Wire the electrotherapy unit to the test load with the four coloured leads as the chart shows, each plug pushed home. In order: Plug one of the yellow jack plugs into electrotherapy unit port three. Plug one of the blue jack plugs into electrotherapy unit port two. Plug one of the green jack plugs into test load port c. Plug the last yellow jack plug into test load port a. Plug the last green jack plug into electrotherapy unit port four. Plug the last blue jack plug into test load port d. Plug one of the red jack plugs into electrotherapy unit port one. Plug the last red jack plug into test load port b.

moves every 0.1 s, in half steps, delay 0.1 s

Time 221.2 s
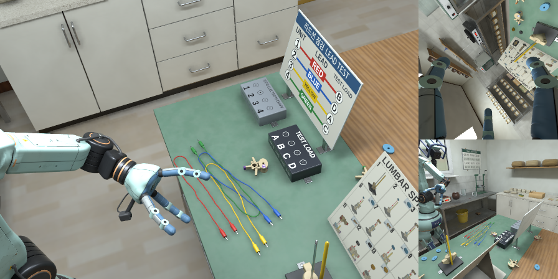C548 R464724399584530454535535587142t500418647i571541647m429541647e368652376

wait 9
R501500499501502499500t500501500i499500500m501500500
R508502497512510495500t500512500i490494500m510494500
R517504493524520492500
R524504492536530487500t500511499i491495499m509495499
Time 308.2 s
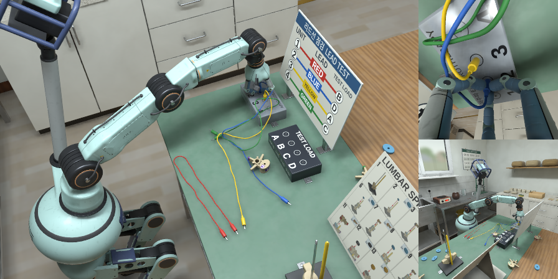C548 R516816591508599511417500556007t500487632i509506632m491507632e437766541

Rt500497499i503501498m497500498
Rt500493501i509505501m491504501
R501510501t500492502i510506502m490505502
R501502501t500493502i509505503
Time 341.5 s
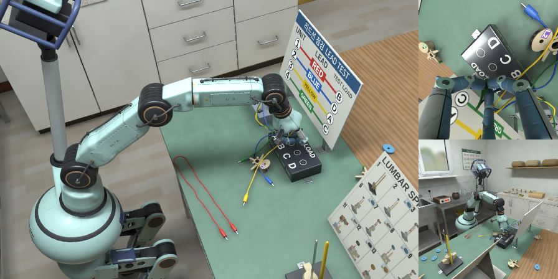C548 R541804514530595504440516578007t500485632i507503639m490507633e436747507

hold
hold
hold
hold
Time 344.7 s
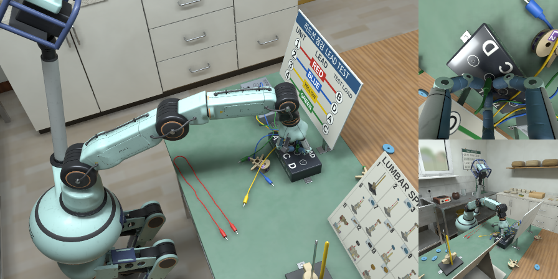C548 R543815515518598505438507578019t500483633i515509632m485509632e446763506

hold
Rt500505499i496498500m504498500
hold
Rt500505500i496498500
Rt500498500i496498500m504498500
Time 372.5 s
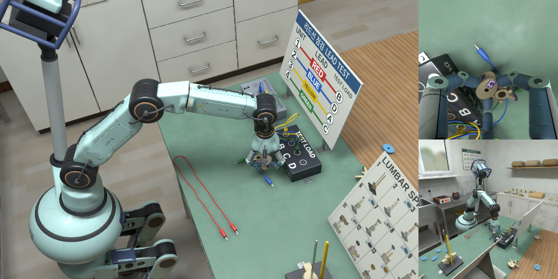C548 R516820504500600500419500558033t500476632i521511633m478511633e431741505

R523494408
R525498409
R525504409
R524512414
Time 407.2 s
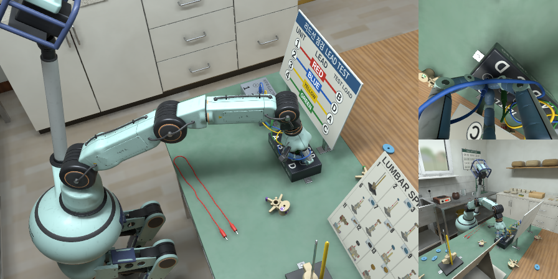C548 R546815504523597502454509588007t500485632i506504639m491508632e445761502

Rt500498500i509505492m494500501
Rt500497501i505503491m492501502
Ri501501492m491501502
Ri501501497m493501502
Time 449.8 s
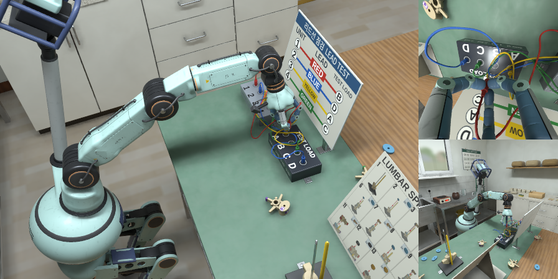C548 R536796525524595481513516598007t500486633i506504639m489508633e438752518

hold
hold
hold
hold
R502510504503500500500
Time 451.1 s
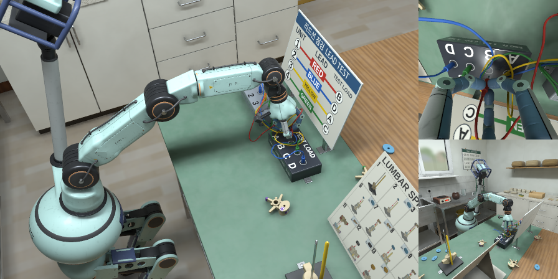C548 R538809527524596486513511599007t500486633i506504639m489508633e438752517

R501516499
R501508493
R501504487
R499500486
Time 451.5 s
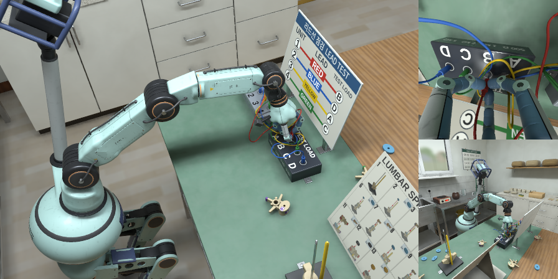C548 R538812527524596486513511599007t500486633i506504639m489508633e438752517

R501500487
R503498497
R505500510
R503500511
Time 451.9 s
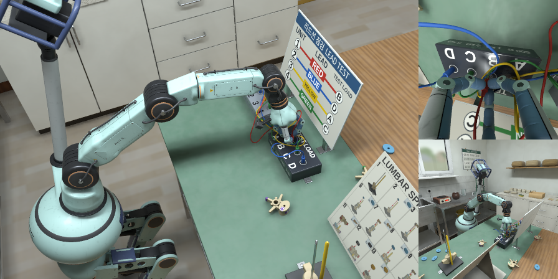C548 R538812525524596486513511599007t500486633i506504639m489508633e438752516

hold
hold
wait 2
R500502500
R500504500
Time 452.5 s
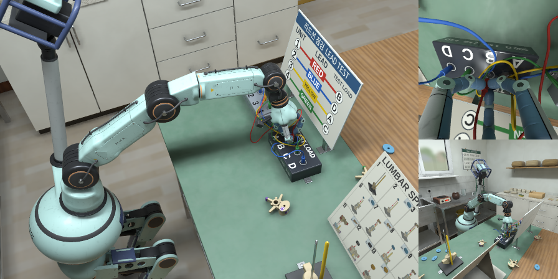C548 R539812526524596486513511599007t500486633i506504639m489508633e438753517

R499506499
R499508499
R500508500
R501510501
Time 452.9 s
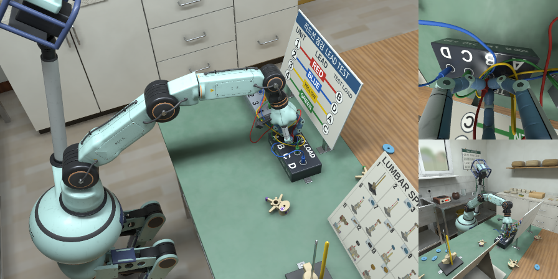C548 R538813526524596486513511599007t500486633i506504639m489508633e438753517

R503512500
R501512499
hold
Ri511506504
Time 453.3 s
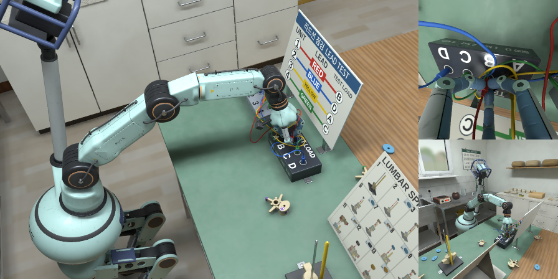C548 R538815526525596486513511599007t500486633i506504639m489508633e438753517

Ri511506503
R501506501i511506503
Ri505503501
Ri499500500
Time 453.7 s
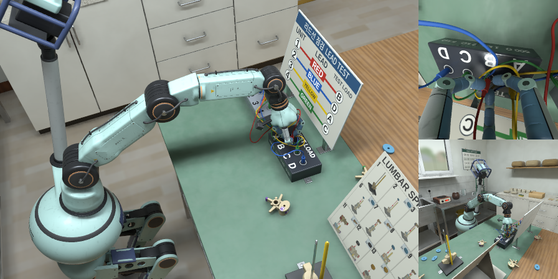C548 R539815526525596486513511599014t500486632i517509642m491509632e438753517

Ri497498499m507490493
Rt500498501i497498492m496499501
Rt500495501i500500491m493500501
Rt500495501m492500501
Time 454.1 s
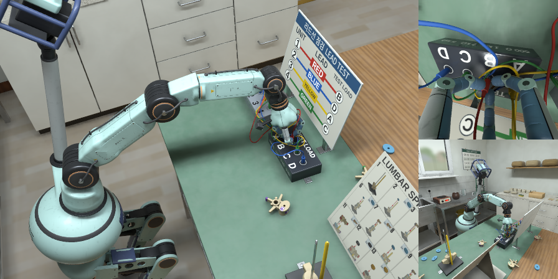C548 R539815526525596486513511599014t500484632i513507636m489508632e438753517

Rm493501501
Rt500499500i501501499m495501500
Rt500501499
R501500499501500501500t500501500
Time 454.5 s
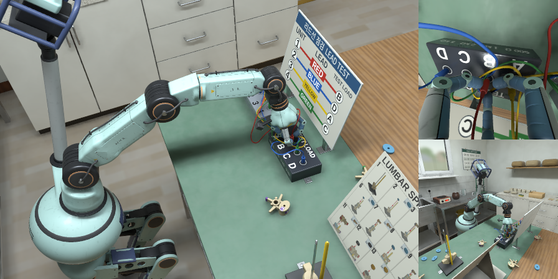C548 R539815526524596486513511599021t500481633i515509633m482509632e438753517

R503500497505500507500t500501500
R504498496508500512500m500500501
R505498497509500516500m501500501
R504498498509500516500m502500501
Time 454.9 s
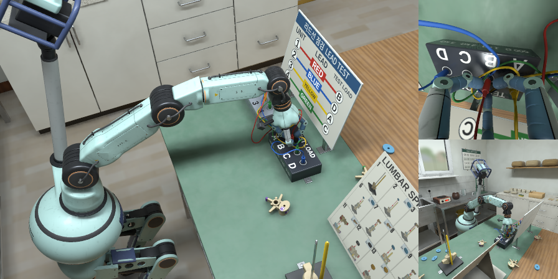C548 R539815525517598491512507599021t500482633i515509633m482509633e444761515

R501500499506500511500m502500500
Rm502500500
hold
hold
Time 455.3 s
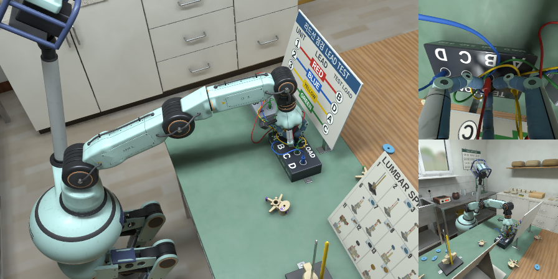C548 R539815525512599493512505599020t500482633i515509633m484509633e448770515

Rm501500500
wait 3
Rt500505500i496497500m505497500
hold
Rt500505500i495497500
Rt500500499i495497500
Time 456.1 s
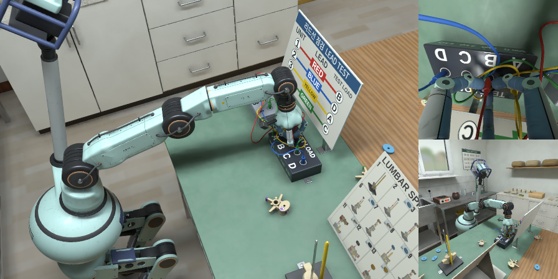C548 R539815525512599493512505599012t500486633i512507633m488507633e448770515

Ri495497499m500500499
Rt500501499i499500499m501499499
Rt500508496i492496493m510494493
Rt500513492i486492487m516491487
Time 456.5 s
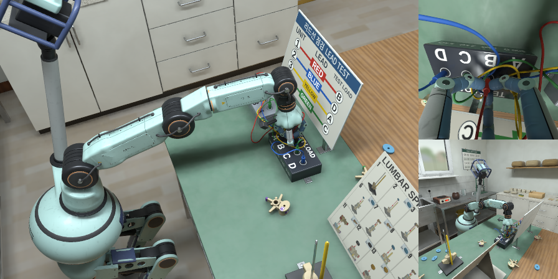C548 R539815525512599493512505599010t500485633i509505633m488507633e448770515

R500502500t500513492i485491487m517490487
R500506500
R501512499
R503516500t500513491i483490485m517489485
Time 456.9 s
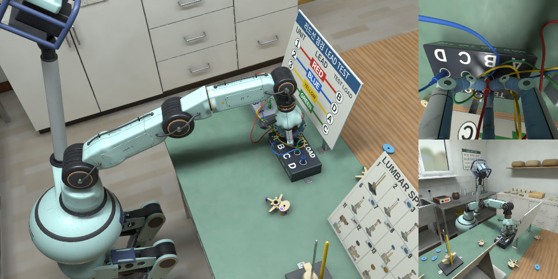C548 R539815525512599493512505599007t500488632i509505632m490507632e447769515

R503520500t500515489i481489483m519488483
R503522500t500516488i479488481m521487481
R503524500
R503526500
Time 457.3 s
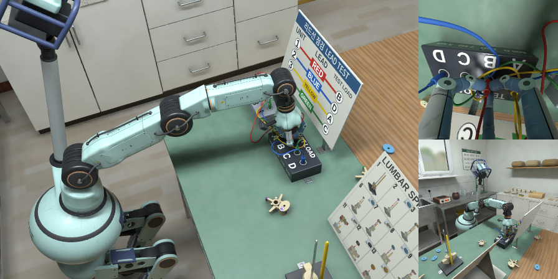C548 R539816525513599494512505599007t500488632i509505632m490506632e447767515

R503520500
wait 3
R503516500t500514490i482490484m518489484
R503514500t500502496i495497493m505496493
Rt500488500i511506500m490505499
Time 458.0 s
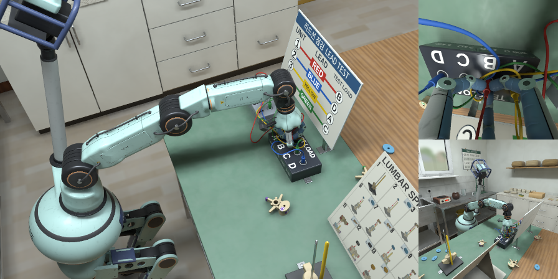C548 R539817525513599494512505599007t500488632i509505631m490506632e447767515

Rt500482502i517510501m484509501
R503506500t500480504i520512503m481510503
R500496500t500489503i512507502m484509503
R500488500t500497501i505503501m488506502
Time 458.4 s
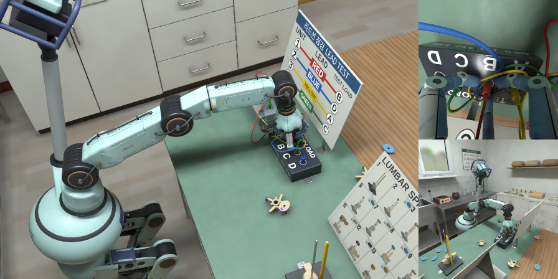C548 R539818525512599493512505599042t500469633i525514632m476514632e447768515

R503478500501500499500t500501500
R501466499502500489500t500502498
R499458499502500477500i499500500m499501500
R480438495503500476500t500501499m501499500
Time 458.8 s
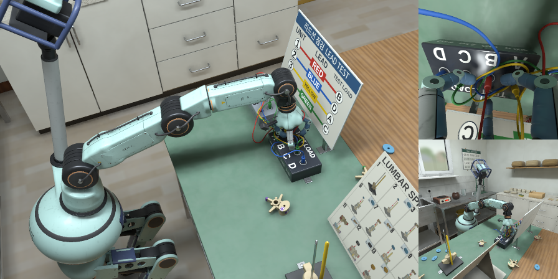C548 R540814525515599494512504599051t500469634i527516633m467519633e445764514

R463422488503500481500m503499500
R439422472501502490500m504498499
R414438455500504500500m504498499
R405460436503516508500m504498499
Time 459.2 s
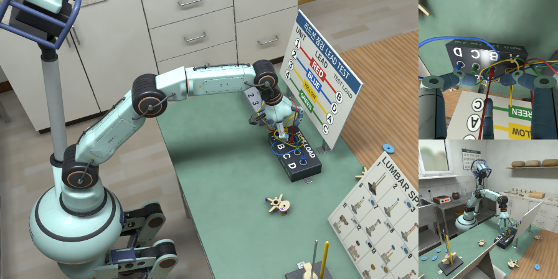C548 R532800522529596496513501599048t500470633i526516632m469518633e429740512

R408480423506534514500m503498500
R434494438506534514500m503498500
R470500470m501499500
hold
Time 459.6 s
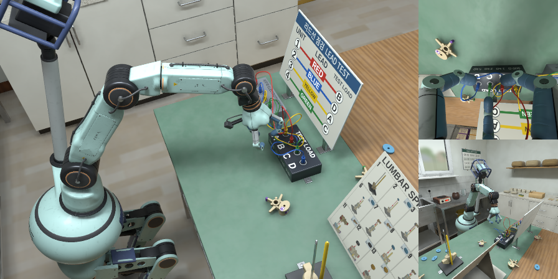C548 R514794508522597495531498595045t500470633i526516632m473516632e414727507

hold
hold
R500500500
hold
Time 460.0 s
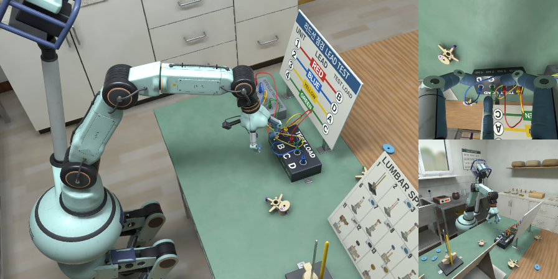C548 R513794507520598495532499595045t500470633i526516632m474515632e414727507

hold
hold
hold
hold
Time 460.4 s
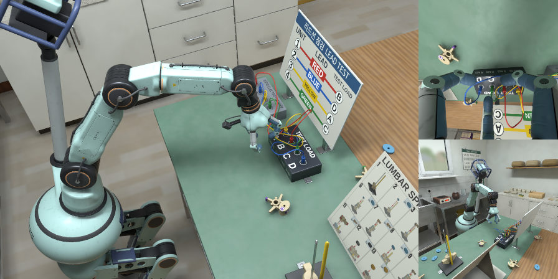C548 R513794507520598494532499595045t500470633i526516632m474515632e414727507

hold
R496502469501510501500
R492506437504522504500
R500512414506534508500
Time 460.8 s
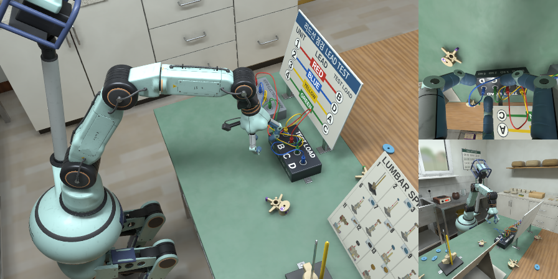C548 R513794503519598494537498593045t500470633i526516632m474515632e414727507

R509520406508544510500
R519526407509550511500
R525528412509552511500
R531532423506550511500
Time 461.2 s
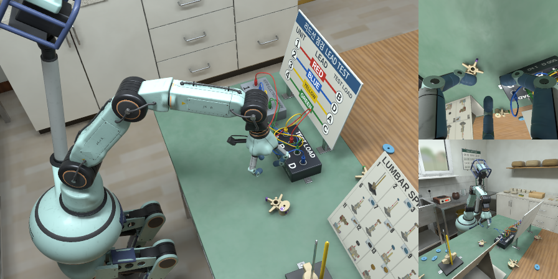C548 R515799483509599496566497575045t500470633i526516632m474515632e422732499

R533534433505548510500
R534536447505540507500
R532538456505532507500
R528538469503522505500
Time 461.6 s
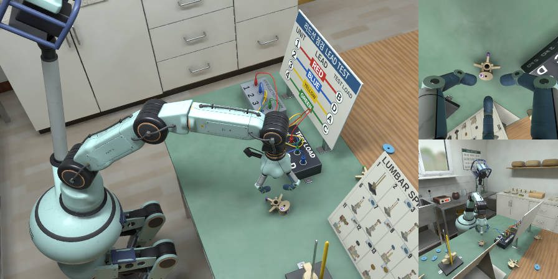C548 R523807469500600499588500547045t500470633i526516632m474515632e439752488

R524534479501514501500
R516524491500506500500
R511516494
R507508498
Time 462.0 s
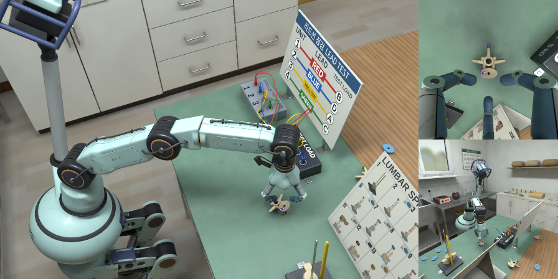C548 R527812466499600500591501541045t500470633i526516632m474515632e443760485

hold
hold
hold
hold
R500520500
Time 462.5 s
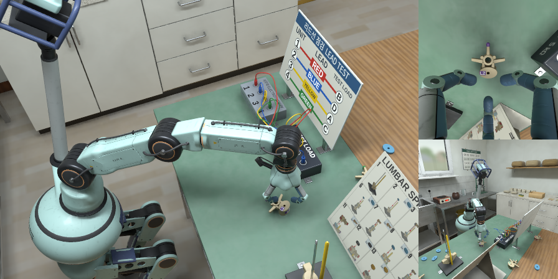C548 R527813465499600500591501541045t500470633i526516632m474515632e444762485

R500540500
R501548501501500499500
R501546501
R500540500
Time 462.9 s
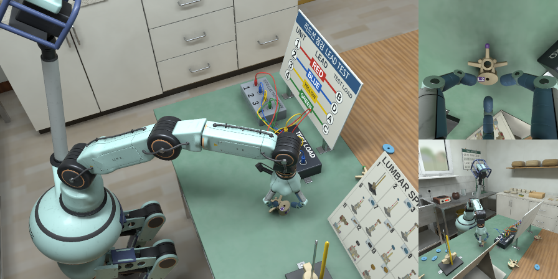C548 R528821466500600500591500541045t500470633i526516632m474515632e443760485

R500534500
R500524500
R500518500
R500510500
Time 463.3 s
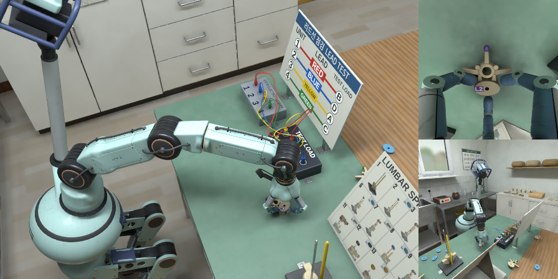C548 R528828466500600500591500541045t500470633i526516632m474515632e443760486

hold
hold
Rt500504500i495497500m505497500
Rt500510500i490494500m510494500
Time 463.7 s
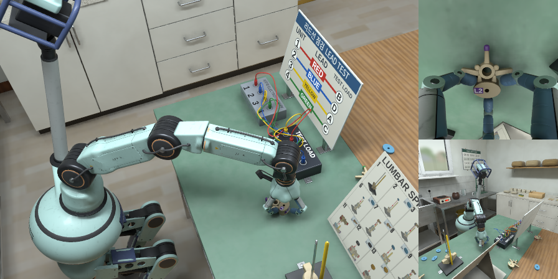C548 R528829466500600500591500541045t500470633i526516632m474515632e444760486

Rt500513500i490494500m510494500
Rt500505500i495497500
Rt500501497i497497496m502499497
Rt500504495i492494493m507496493
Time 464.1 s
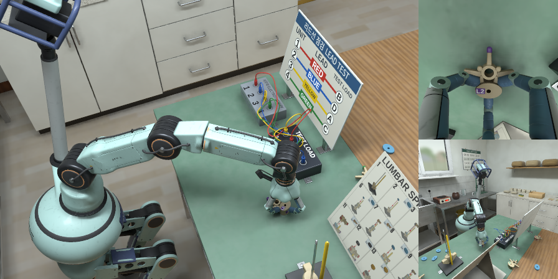C548 R528829466500600500591500541033t500475634i521514634m480512634e443760486

Rt500505495i491493493m508495493
Rt500504497i493495496m505497496
hold
hold
Rt500505498m505498498
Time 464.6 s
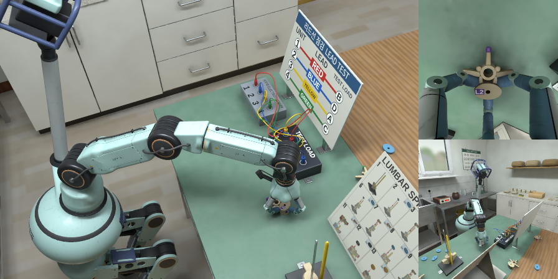C548 R528829466500600500591500541033t500474632i521513632m480511631e444760486

R500496500
R500490500
R500484500
R500480500
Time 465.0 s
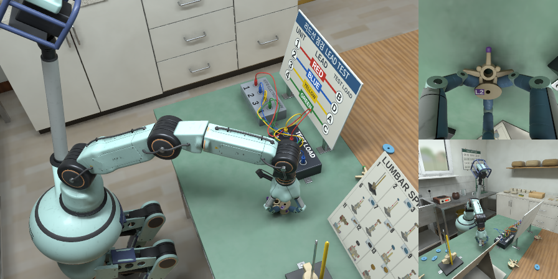C548 R528827466500600500591500541033t500474632i521513632m480511632e443760486

R500476500
R500474500
R500478500
R501484499
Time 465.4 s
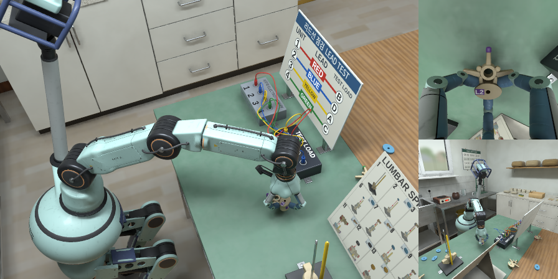C548 R528822466500600500591500541033t500474632i521513632m480511632e443760486

hold
R500498500
hold
Ri494494496
R497500503
R485498514500496500500
